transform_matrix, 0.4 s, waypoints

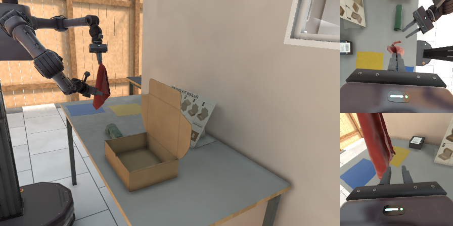R 460 -68 1026, 73 54 -41, 59 -81 -2, 30. L 509 64 1196, 0 -44 -90, -100 -1 0, 2. Base. Camera 137 -1573 1461, 46 82 -34, 88 -47 6
right matrix: 0.344 0.586 0.734 0.460 0.227 -0.810 0.541 -0.068 0.911 -0.020 -0.411 1.026; gripper: 0.030
left matrix: 0.009 -1.000 0.003 0.509 -0.900 -0.009 -0.435 0.064 0.435 0.001 -0.900 1.196; gripper: 0.002
base: 0.000 0.000 0.000

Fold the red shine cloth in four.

right matrix: 0.417 0.386 0.823 0.451 0.161 -0.922 0.351 -0.048 0.895 -0.014 -0.447 1.037
left matrix: 0.008 -1.000 0.004 0.510 -0.899 -0.009 -0.437 0.064 0.437 0.000 -0.899 1.196; gripper: 0.000
